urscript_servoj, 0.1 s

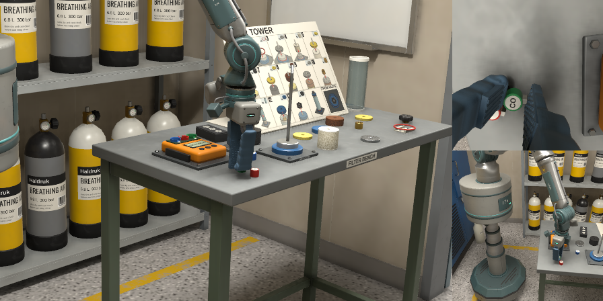R joints 16 68 82 0 30 -17, 624 -173 22, 0 0 -100, -1 100 0, 23. Torso joints 333. Base. Camera -14 -1642 511, 37 89 -28, 93 -37 4
servoj([0.2837, 1.1821, 1.4270, 0.0035, 0.5311, -0.2985])
rq_move(190)
set_torso([0.333])
set_base([0.000, 0.000, 0.0000])

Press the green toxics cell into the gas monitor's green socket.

servoj([0.2848, 1.1405, 1.4502, 0.0036, 0.5513, -0.2995])
rq_move(214)
set_base([0.000, 0.000, 0.0001])
